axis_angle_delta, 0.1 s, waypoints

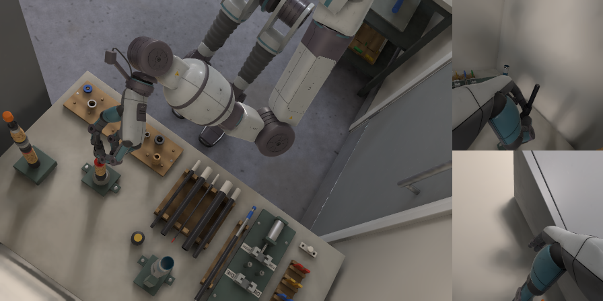R 587 -192 1482, 54 72 -43, 84 -48 25, 119, tips 21 -14 152, 30 130 154, 6 130 155. L 723 33 1003, 70 -26 -67, -37 -93 -2, 5, tips 24 -39 134, 27 -72 136, 9 -56 79. Camera 930 294 1957, -41 -4 -91, -62 74 25

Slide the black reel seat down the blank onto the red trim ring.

right position: -0.2 0.0 0.1; thumb: 0.0 0.0 0.0
left position: -0.3 0.2 -5.0; rotation: 0.01 0.01 1.00 14.7; gripper: 0.0; thumb: 0.2 -1.9 -1.0; index: 0.3 1.7 -1.1; middle: 0.0 0.1 0.0
